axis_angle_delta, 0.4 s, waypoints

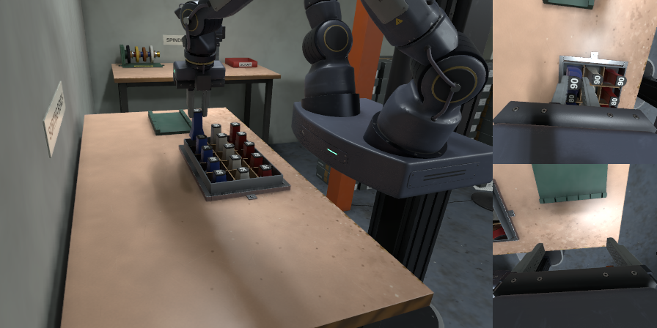R 341 -401 182, 0 0 -100, -1 -100 0, 110. L 440 -145 113, -1 -24 -97, -100 0 1, 23. Base. Camera 644 700 364, -34 -85 -41, -93 35 5

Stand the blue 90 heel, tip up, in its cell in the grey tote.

right position: 0.0 0.0 0.0; rotation: -0.23 0.78 -0.58 0.3
left position: 0.0 0.0 -0.4; rotation: -0.44 -0.45 0.77 0.1; gripper: 0.0
base: 0.0 0.0 0.0
